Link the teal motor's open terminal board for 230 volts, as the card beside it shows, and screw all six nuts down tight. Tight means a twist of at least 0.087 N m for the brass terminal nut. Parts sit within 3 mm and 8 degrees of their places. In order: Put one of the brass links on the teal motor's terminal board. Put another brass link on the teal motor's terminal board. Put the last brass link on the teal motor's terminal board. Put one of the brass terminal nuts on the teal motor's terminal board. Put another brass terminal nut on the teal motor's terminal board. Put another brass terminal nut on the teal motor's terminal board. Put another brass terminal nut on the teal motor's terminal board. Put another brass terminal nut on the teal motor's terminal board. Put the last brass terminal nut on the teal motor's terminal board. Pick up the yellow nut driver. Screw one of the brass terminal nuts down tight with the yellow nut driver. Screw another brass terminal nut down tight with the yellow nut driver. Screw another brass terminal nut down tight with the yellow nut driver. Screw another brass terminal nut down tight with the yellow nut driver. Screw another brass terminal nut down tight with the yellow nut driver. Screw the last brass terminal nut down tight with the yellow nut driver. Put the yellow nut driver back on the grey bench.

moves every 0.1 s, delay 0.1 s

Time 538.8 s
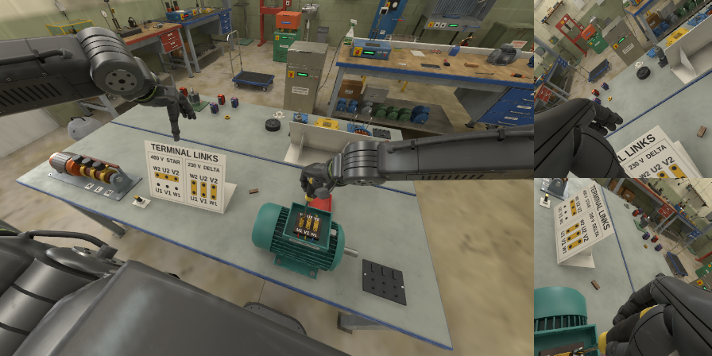C550 R535598322501600495459504591020t511521604i517549604m504558604r489552602l477553592e603519268 L450565351500600500487500401081t513510603i518411604m503410605r489410602l476412586e390521278

hold
Rt505525491i500491496
hold
R500498498500502500500
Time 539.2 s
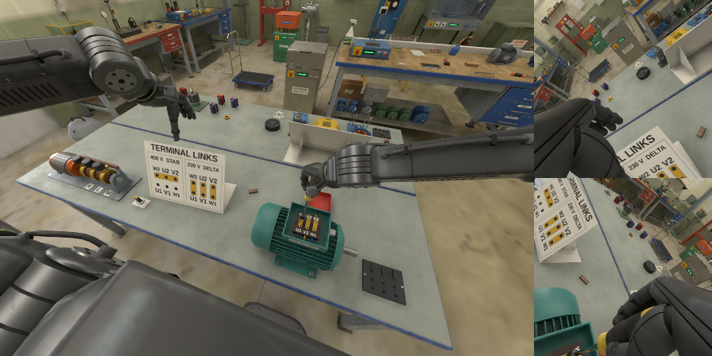C550 R534598322500600497468503595020t510521604i518549604m504559605r489552602l477553592e602520270 L450565351500600500487500401081t513510603i518411604m503410605r489410602l476412586e390521278

R501499499500516500500
R501499500500533500500e483500513
R500499501500534500500
R500498500501523500500
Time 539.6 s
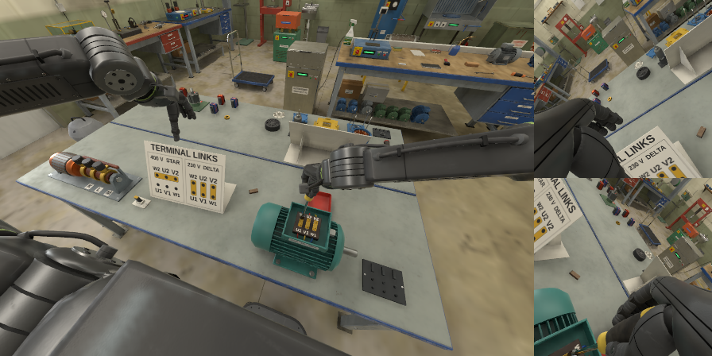C550 R534598323500600496483504598020t510521604i518549604m504559605r489552602l477553592e600520271 L450565351500600500487500401081t513510603i518411604m503410605r489410602l476412586e390521278

Rt507525491m499490496
hold
hold
hold
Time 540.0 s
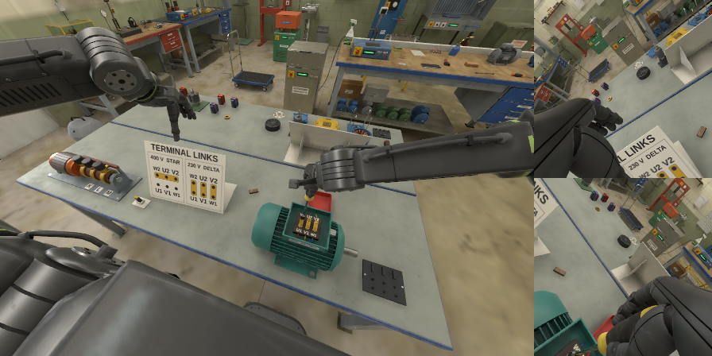C550 R534598323499600497503503600020t510521604i518549604m502559604r489553602l477553592e597520273 L450565351500600500487500401081t513510603i518411604m503410605r489410602l476412586e390521278

R500499498500495500500t508525491i499492497
R500499498500490500500
R500498498500488500500
R501498498500489500500t508528490i499488496m501488496l500497500
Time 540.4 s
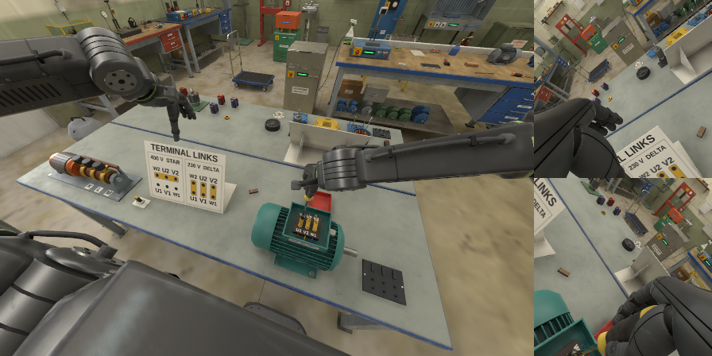C550 R534599323499600497495503600020t512521604i518550604m502559604r489552602l477553592e598520273 L450565351500600500487500401081t513510603i518411604m503410605r489410602l476412586e390521278

R501498498500493500500
R501497498
R500491498t505527490i499486495m501487496
R500485497500497500500
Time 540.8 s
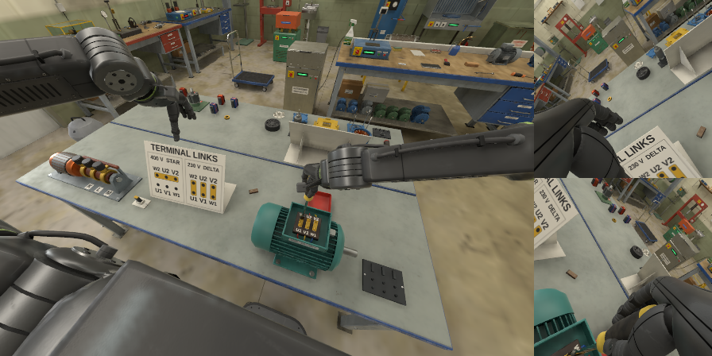C550 R534598323500600496487504599020t514522604i518550605m502559605r489551602l477551592e599521272 L450565351500600500487500401081t513510603i518411604m503410605r489410602l476412586e390521278

R502484494500481500500e511490486
R504485489500462500500t502528489i499485494m502490497r500497499e518490479
R507493484500449500500e520495479
R508497486500445501500t497528489i499484493r500501501e524511483
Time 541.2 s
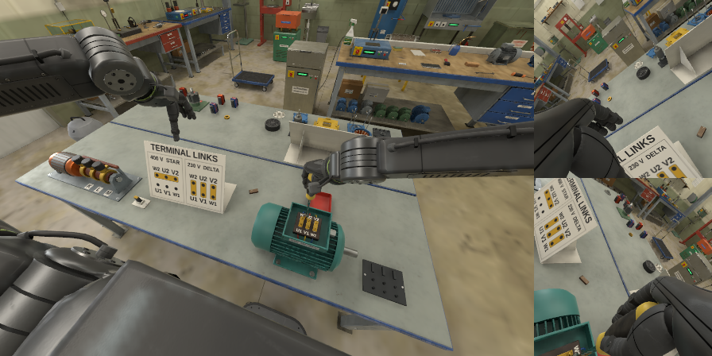C550 R534594321501600496468504595018t518523604i518551605m502557605r490549601l477551592e603518267 L450565351500600500487500401081t513510603i518411604m503410605r489410602l476412586e390521277

R509497489500443501500e528534489
R509498490500442501500r501498500
R509498489500440502500
R509498487499439502500
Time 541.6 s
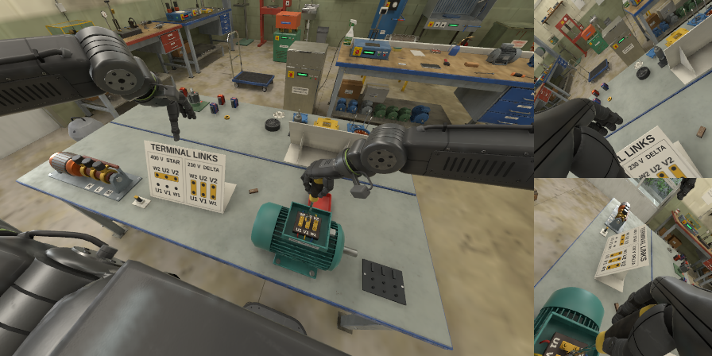C550 R537593317505600497412505548019t515523604i518550605m503558606r489551602l477551592e611525263 L450565352500600500487500401081t513510603i518411604m503410605r489410602l476412586e390521278

R508498487499438502500e495535515
R508498487499439501500t499527489r501496499e486522520
R505498490499454501500e485511518
R503499494499474501500e490505511
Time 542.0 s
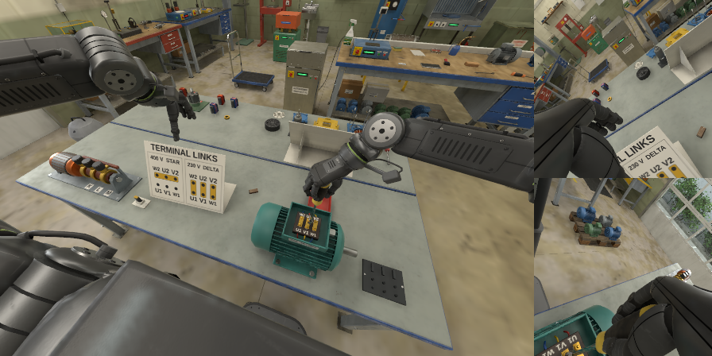C550 R540593314504600500402504479019t515523604i518550605m503558606r489551602l477551592e611539267 L450565351500600500487500401081t513510603i518411604m503410605r489410602l476412586e389522278

Re495501505
hold
hold
R497499505501500501500
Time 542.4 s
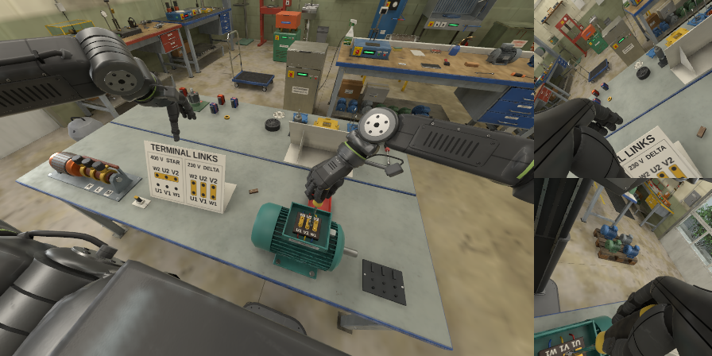C550 R541593313503600500406503465019t515523604i518550605m503558606r489551602l477551592e609540269 L450565351500600500487500401081t513510603i518411604m503410605r489410602l476412586e390522277

R493500514
R490500520502500502500i499485494r501495498
R490500520
R494500514501500502500
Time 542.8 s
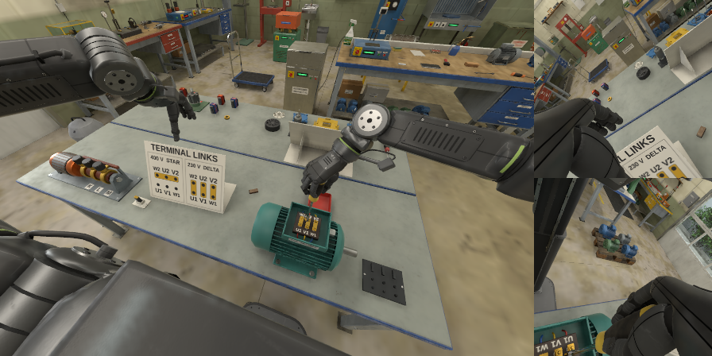C550 R538593318502600501406502465019t515523604i519550605m503558606r490551602l477551592e607541272 L450565351500600500487500401081t513510603i518411604m503410605r489410602l476412586e390522278

R498499506501500501500
R500499500
hold
hold
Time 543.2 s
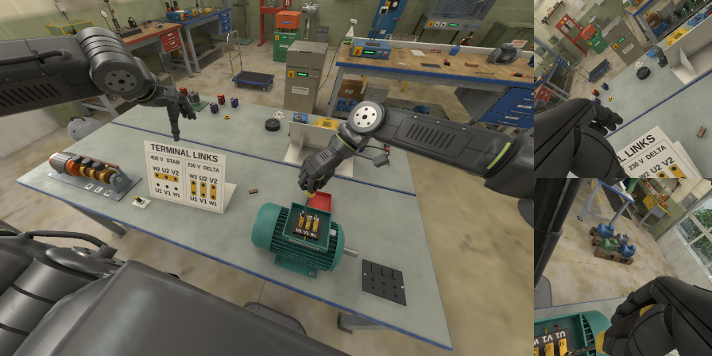C550 R537593321501600502406501465018t515523604i520550605m503558606r490551602l477551592e604542274 L450565351500600500487500401081t513510603i518411604m503410605r489410602l476412586e390521277

hold
hold
R508505494503500505500
R515509490505500509500
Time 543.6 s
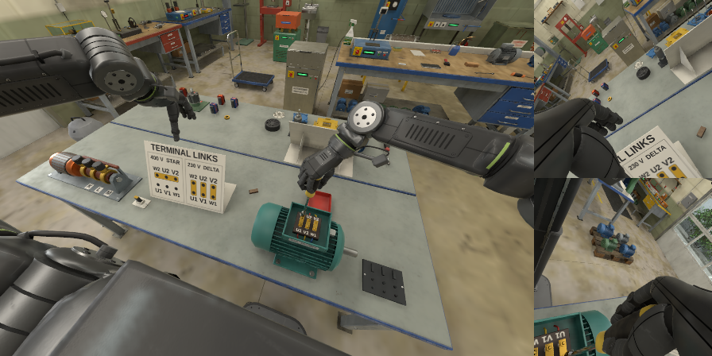C550 R537593321501600502406501465018t515523604i520550605m503558606r490551602l477551592e604542274 L450565351500600500487500401081t513510603i518411604m503410605r489410602l476412586e390522278

R518512489505500510500e522514481
R515511491504500508500
R509510495
R503507498501503502500
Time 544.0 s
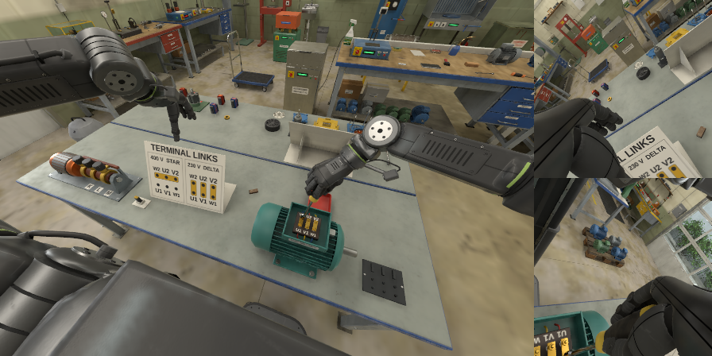C550 R541597319491599507407494465018t515523604i520550605m503558606r490551602l477550592e611546268 L450565351500600500487500401081t513510603i518411604m503410605r489410602l476412586e389521278

R497504500498517501500
R494502500496533501500
R494501499495545502500e515484481
R495501499495547503500
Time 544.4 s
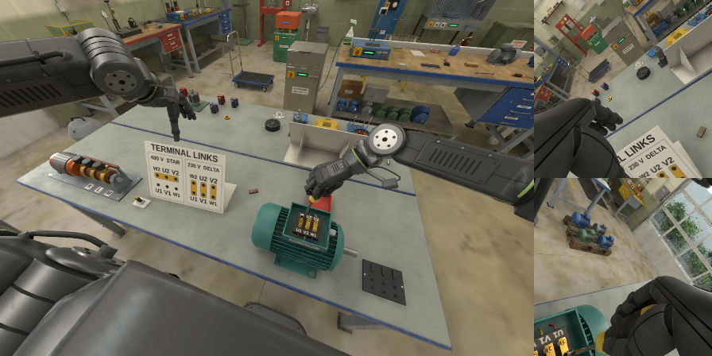C550 R541598319491599508402492481018t515523604i520549605m504558605r490550602l477550592e614546266 L450565351500600500487500401081t513510603i518411604m503410605r489410602l476412586e390522278

R497501498496534503500
R499501499498518502500
hold
hold
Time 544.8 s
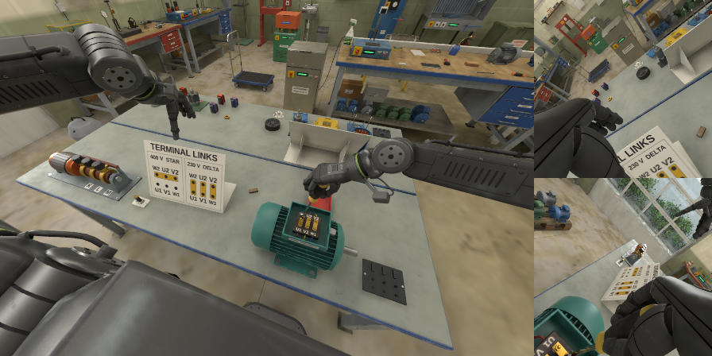C550 R540598319491599507404490524018t515523604i520549605m504558606r490551602l477550592e617539261 L450564352500600500487500401081t513510603i518411604m503410605r489410602l476412586e390521278

hold
hold
hold
R494499501498515497500
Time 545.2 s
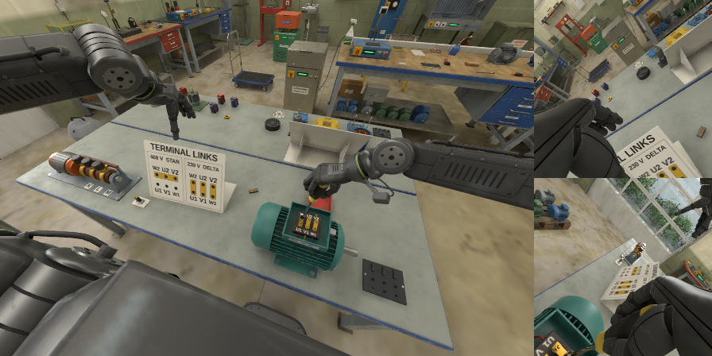C550 R540598319491599507404490525018t515523604i520549605m504559606r490551602l477550592e617539261 L450564351500600500487500401081t513510603i518411604m503410605r489410602l476412586e390521278

R488498504495530494500t501527489i497487495r501494498
R484498506494540492500
R485499505494543493500e463446518
R489499504496544495500t506529488i499489495m499489496r501492497e470466515
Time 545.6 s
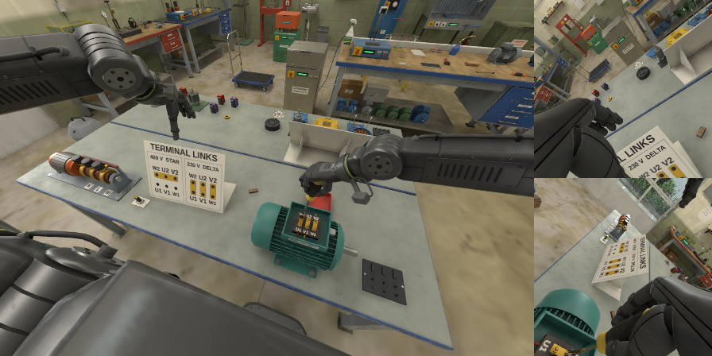C550 R536598321500600503416499555019t510522604i518548605m504559606r489553603l477550592e611528264 L450564351500600500487500401081t513510603i518411604m503410605r489410602l476412586e389521278

R494499503499543498500t509529488i499491496e482487512
R498499502501531500500t507529488i499493497m500488496r502490496l500498500
R501498501t503526490i500498500r502488495l500497500
R501499499t499515493i500489496m501495499r500499500l500497500
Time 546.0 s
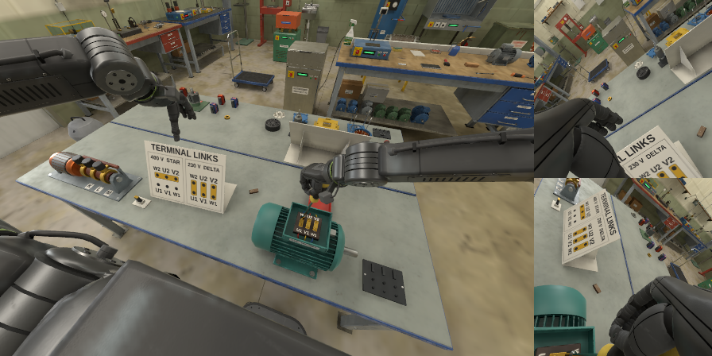C550 R535599322504600499445503584000t516536600i517544603m503551603r490548601l477550592e604520268 L450565351500600500487500401081t513510603i518411604m503410605r489410602l476412586e390521278

Rt500513494i500485494m500497500l500497500
Rt497491506i500498501m500502504r499502503l500496500
Rt498492505i498498501m500501503r499499502
Rt499494505i497498501m500499503r499497501
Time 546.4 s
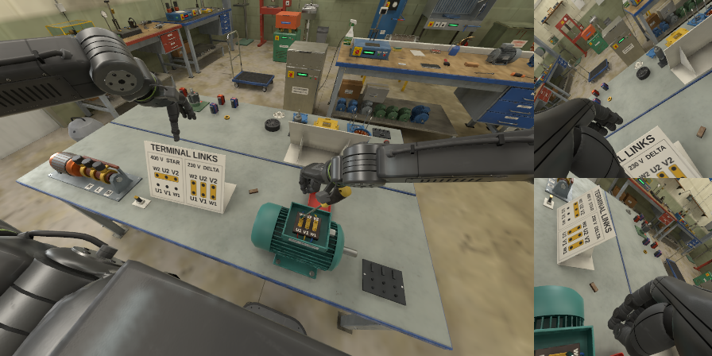C550 R534599322503600500449502586000t513539602i520544605m503547604r490547602l477545592e604520268 L450565351500600500487500401081t513510603i518411604m503410605r489410602l476412586e390522278

R501500499500507500500t500501502m500496501r500496500
R501500500500518500500m500495500
R500499500501521500500t501509497i499494498m500497499r500498500
R500499500501515500500t502511495i499493497m500497498
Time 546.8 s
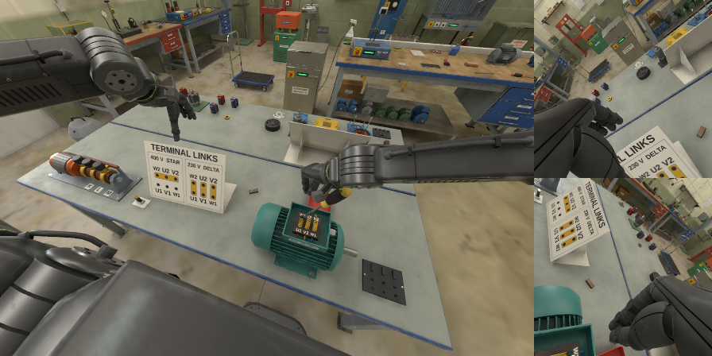C550 R534599322503600499459502591000t512535605i518543606m503544606r490543602l477544592e603521269 L450565351500600500487500401081t513510603i518411604m503410605r489410602l476412586e390521278

R500499499501507500500t502514494i499492497m500496498
Rt504524488i498486494m501493497
Rt505528485i498483492m501492496
Rt504522489i498486494m500494497
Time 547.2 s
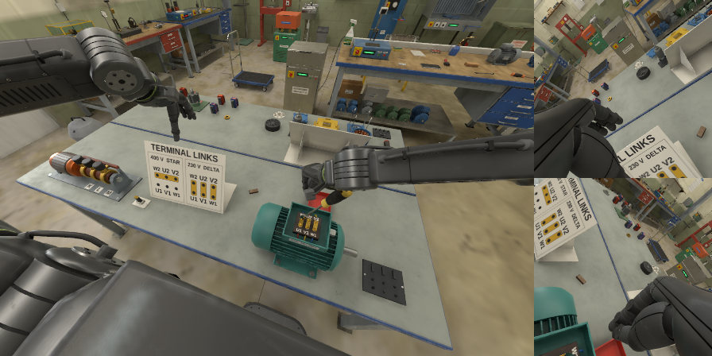C550 R534599322503600500468501595000t511540603i518542605m504543605r489542602l477544592e602522270 L450565351500600500487500401081t513510603i518411604m503410605r489410602l476412586e390521278

R501499498500502500500t503514494i498491496m500495497
R500499500500516500500t504514493i499490496e490498507
R500500501500531500500t505510496i501493497m501495498
R500500501500530500500t505512495
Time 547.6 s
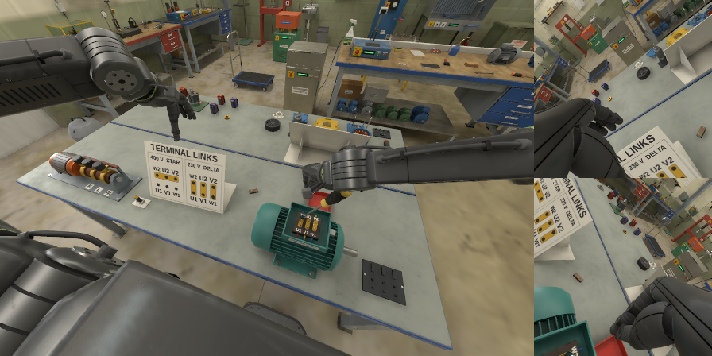C550 R534598323503600499478502597000t509540603i515540605m503545606r489542602l477544592e601522271 L450565351500600500487500401081t513510603i518411604m503410605r489410602l476412586e390521278

R500499500500519500500t505513494i501493497m500494497
R500499499t504509497i499496499m500496498
Rt503505498i499499499
Rt503506498i499498499
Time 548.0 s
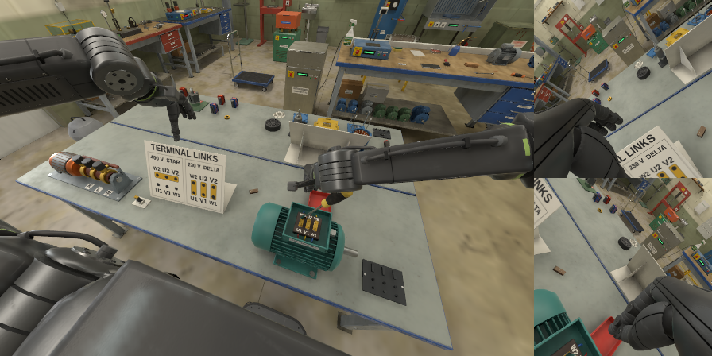C550 R534598323502600498500502600000t510540603i518539604m503544606r489542602l477544592e598522274 L450565351500600500487500401081t513510603i518411604m503410605r489410602l476412586e390521278

Rt504511496i500495498m501495498
Rt505513495i499494498
R500499499500499500500t504509497i500496499m501496498
R501499498500491500500t503500500i500501500m501497498
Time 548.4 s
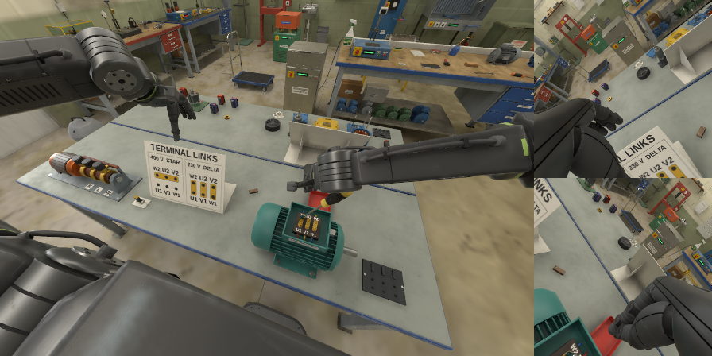C550 R534599323503600498500502600000t510541603i517539604m503544606r489542602l477544592e597522274 L450565351500600500487500401081t513510603i518411604m503410605r489410602l476412586e390521278

R501499497500482500500t504505498i500498499m501496498e510499492
R502500496500476500500t503500500i499501500m500497499
R502499496501476500500t503505498i499499499m500496498
R501499497501483500500t504508497i499497499
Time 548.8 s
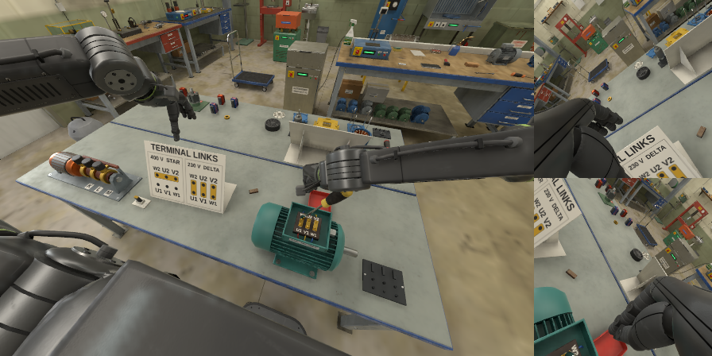C550 R534598323503600498480502598000t510539603i517539604m503544606r489542602l477544592e600521272 L450565351500600500487500401081t513510603i518411604m503410605r489410602l476412586e390521278

Rt505513495i500495498m501494497
Rt505515494i500494497m501494497
Rt504513495
Rt503501500i499500500m500497499
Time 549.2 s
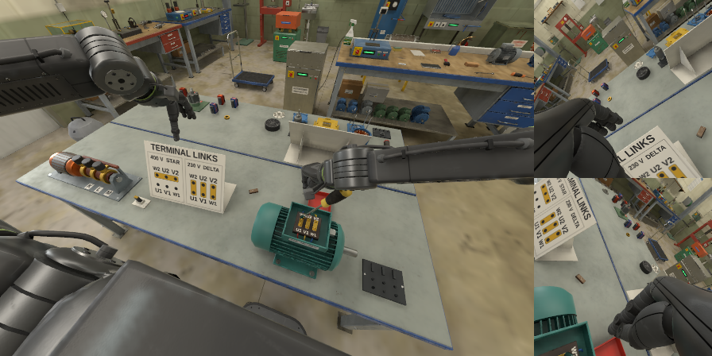C550 R534598323504600500469501595000t511542603i518538604m503544606r489542602l477544592e602522271 L450565351500600500487500401081t513510603i518411604m503410605r489410602l476412586e390521278

Rt504514493i498493497m501493496
Rt504514493i498493497
R502500497t502498500i499501500m500497498
Rt502501500i499500500m500496498
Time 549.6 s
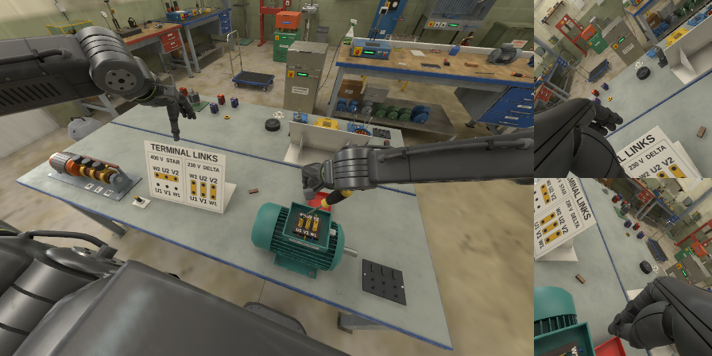C550 R534598322503600500469501595000t511542602i518539604m504545606r489542602l477544592e602522270 L450565351500600500487500401081t513510603i518411604m503410605r489410602l476412586e390521278

Rt505517492i498491496m500492496
R501499498t506524486i498487493m501490494
Rt505513495i500493497m501493497
Rt506512495i501493497
Rt505516492i499492496m502492496
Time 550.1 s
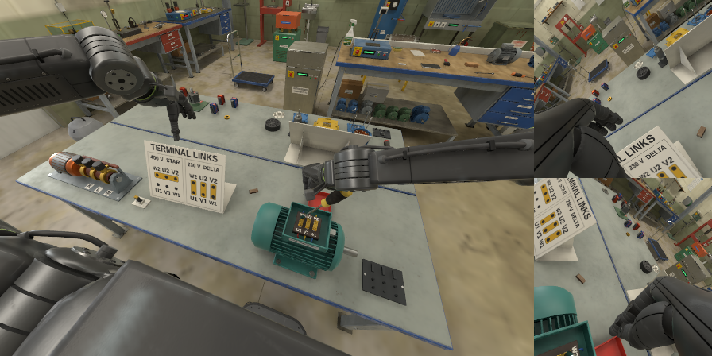C550 R534598322503600500469501595000t510543602i517539604m503545606r489542602l477544592e602522270 L450565351500600500487500401081t513510603i518411604m503410605r489410602l476412586e390521278

Rt505512494i499494497m501493496
Rt504511495
Rt504515492i498493497m500491496
Rt505517491i499491496
Rt506515492i500492496
Rt505507497i500496498m502493497
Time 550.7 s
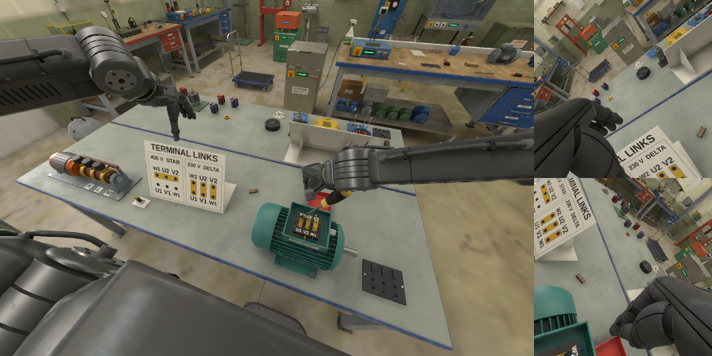C550 R534598322503600500469501595000t509543602i516539604m502546606r489542602l477544592e602522270 L450565351500600500487500401081t513510603i518411604m503410605r489410602l476412586e390521278

Rt503496502i500503501m502497499
Rt505515493i499493497m502492496
Rt505516492
Rt504513494i498494497m500492496
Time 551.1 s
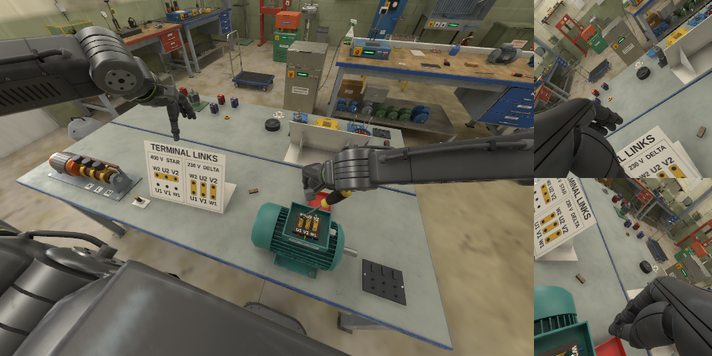C550 R534598322503600500469501595000t510543603i518538604m503545607r489542602l477544592e602522270 L450565351500600500487500401081t513510603i518411604m503410605r489410602l476412586e390521278

Rt501497501i497503501m500496498
hold
Rt504512494i499494497m501492496
Rt504510495i499494497m501493496
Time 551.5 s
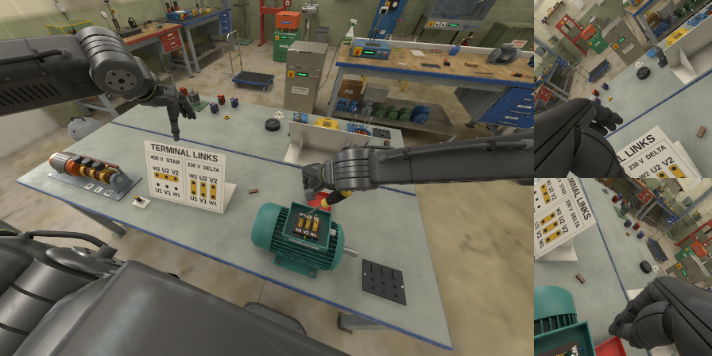C550 R534598322503600500469501595000t510543602i517538604m503545606r489542602l477544592e602522270 L450565351500600500487500401081t513510603i518411604m503410605r489410602l476412586e390521278

Rt504512494i499494497
Rt505517491i499491496m501491495
Rt506522487i499488494m501489494
R501497498500498501500t506520489i500490495m500490495r500501500l499501500
R501490498502494502500t505504497i501503500m499501498r499509501l498510502
R502481498504489504500t503477503i501526504m499517500r500519501l498521502e511491486
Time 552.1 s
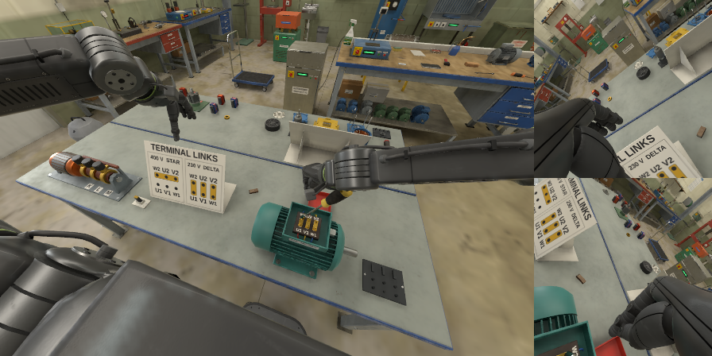C550 R534598322503600500469501595000t509543602i517537604m504546607r489542602l477544592e602522270 L450565351500600500487500401081t513510603i518411604m503410605r489410602l476412586e390521278

R505471497506483505500t503467504i501532503m499527500r499527500l500525500
R509464495507479507500t502462504i501533502m500522500r501520499
R514461493507476507500t501476500m501513498r501511499l501512498
R520463491508476508500t501489499r501507499l501507498
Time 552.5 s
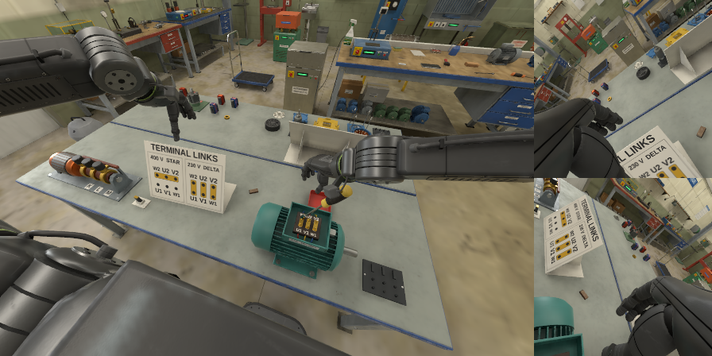C550 R536588322496600506450493586045t512512605i518569607m502571606r489569603l476570593e607518263 L450565351500600500487500401081t513510603i518411604m503410605r489410602l476412586e390521278

R527468490508476508500r500504500l501504499
R532475489509476508500m500501500
R538486489509476508500
R540496487508476509500
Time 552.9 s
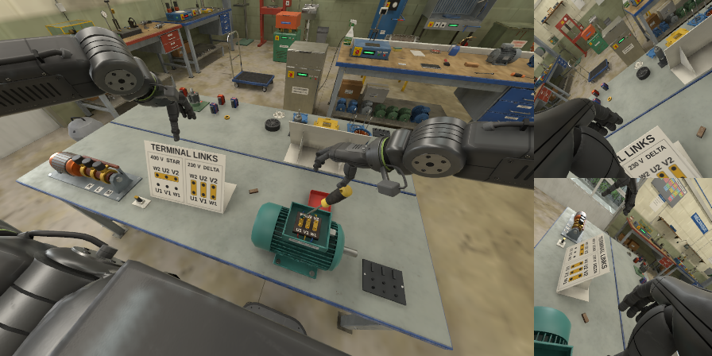C550 R544578319485598513429480568055t513505604i518573606m503574605r489574602l477576591e618518250 L450565351500600500487500401081t513510603i518411604m503410605r489410602l476412586e390521278

R540505487508476508500
R535508487507477508500
R527509490507479507500
R518507493505483506500
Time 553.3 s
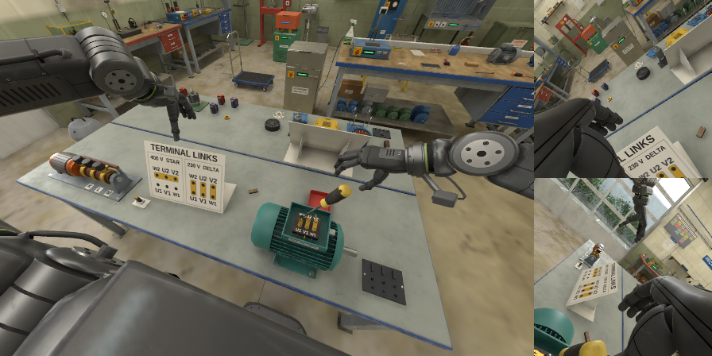C550 R556579315472595517416468544056t513505604i518573606m503574605r489574602l477576592e628538238 L450565352500600500487500401081t513510603i518411604m503410605r489410602l476412586e389521278

R509505496503490504500
hold
hold
hold
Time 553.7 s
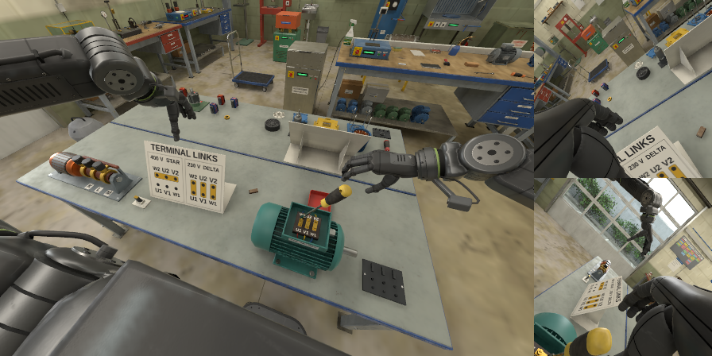C550 R559580314466593517413463532056t513505604i518573606m503574605r489574602l477576592e629545236 L450565351500600500487500401081t513510603i518411604m503410605r489410602l476412586e389521278

R500499498
hold
hold
R499499499
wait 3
R497507499t500502500i500501499m500499500r500499500l500499500
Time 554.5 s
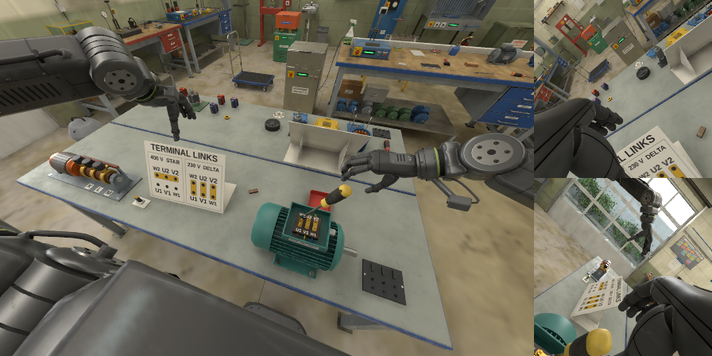C550 R559580314466593516413463532056t513505604i518573606m503574605r489574602l477576592e629545236 L450565351500600500487500401081t513510603i518411604m503410605r489410602l476412586e390521278

R494515500t500504500i500497499m500496500r500496500l500496500e498501506
R489529502i500496500
R485538504t500508500
R484540504t500501500
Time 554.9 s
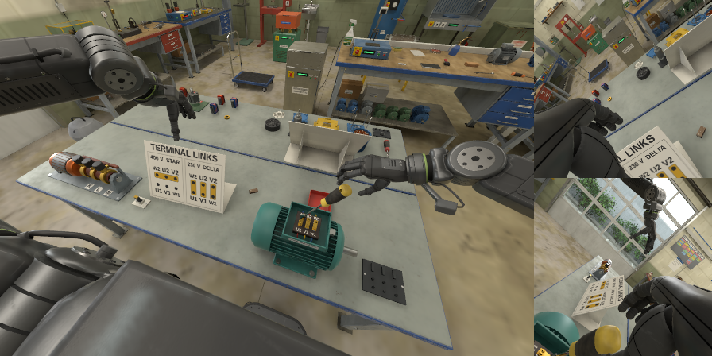C550 R557586315466593516413463532049t513508604i518570605m503570605r489571602l477572592e629545238 L450565352500600500487500401081t513510603i518411604m503410605r489410602l476412586e390521278

R486535503
R490525501
R493518500
R496511499
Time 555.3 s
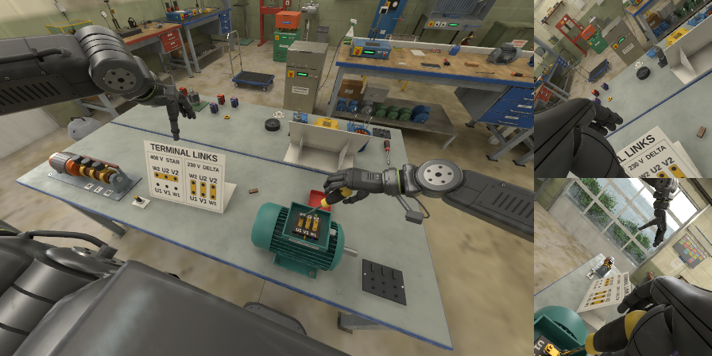C550 R552598316466593516413463532047t513509604i518569606m503570605r489570602l477572592e627551242 L450565351500600500487500401081t513510603i518411604m503410605r489410602l476412586e390521278

R497507499
hold
hold
R500500499
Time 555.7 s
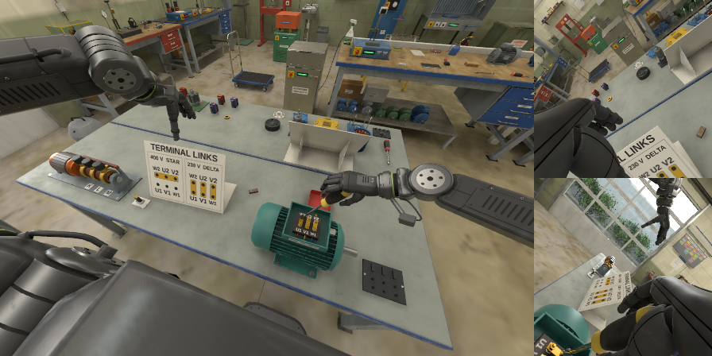C550 R551600317466593516413463532048t513509604i518569606m503570605r489570602l477572592e627552244 L450565351500600500487500401081t513510603i518411604m503410605r489410602l476412586e390521278

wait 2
Rt500505500i500496500m500495500r500495500l500494500
hold
Ri500495500m500495500r500495500l500495500
Rt500504500i500495500m500495500r500495500l500495500
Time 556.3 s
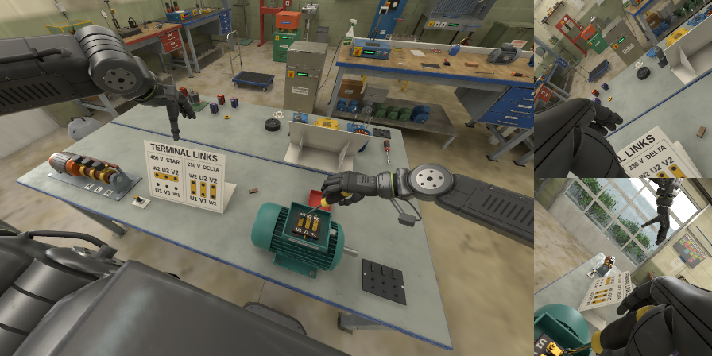C550 R551600317466593516413463532040t513513604i518566606m503566605r489566602l477566592e627552244 L450565351500600500487500401081t513510603i518411604m503410605r489410602l476412586e390521278

Rt500504500i500494500m500495500r500495500l500495500
Rt500504500i500494500m500495500r500494500l500495500
Rt500504500i500494500m500495500r500494500l500495500
Rt500504500i500494500m500495500r500494500l500495500
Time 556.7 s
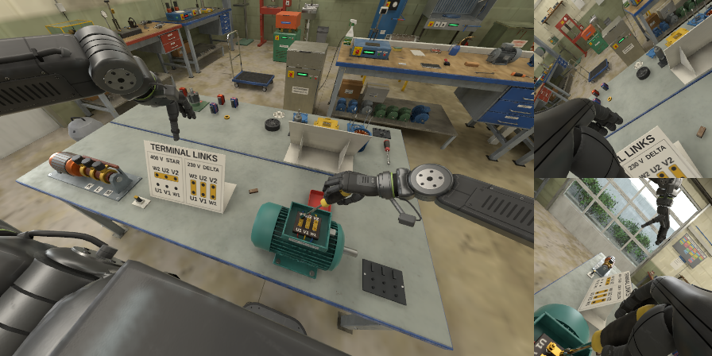C550 R551600317466593516413463532030t513517604i518559606m503560605r489560602l477561592e627552244 L450565351500600500487500401081t513510603i518411604m503410605r489410602l476412586e390521278

Rt500499500i500494500m500495500r500494500l500495500
Rt500499500i500494500m500501500r500494500l500495500
Ri500493500r500494500l500495500
Rt500502500i500496500m500499500r500495500l500495500
